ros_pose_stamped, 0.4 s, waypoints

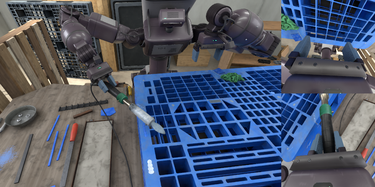R 696 -362 231, 60 50 -62, 63 -78 -2, 35. L 631 80 312, 0 0 -100, 0 -100 0, 94. Camera 1219 -273 627, -76 7 -65, 10 99 -2
right_pose: {position: {x: 0.6958, y: -0.3624, z: 0.2312}, orientation: {x: -0.852, y: -0.295, z: -0.406, w: 0.152}}
right_gripper: {position: 0.0345}
left_pose: {position: {x: 0.6314, y: 0.0803, z: 0.3119}, orientation: {x: 1.000, y: 0.001, z: -0.002, w: 0.002}}
left_gripper: {position: 0.0940}

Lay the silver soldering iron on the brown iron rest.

right_pose: {position: {x: 0.7458, y: -0.4322, z: 0.1955}, orientation: {x: -0.887, y: -0.139, z: -0.432, w: 0.080}}
right_gripper: {position: 0.0000}
left_pose: {position: {x: 0.6308, y: 0.0807, z: 0.3120}, orientation: {x: 1.000, y: 0.001, z: -0.002, w: 0.002}}
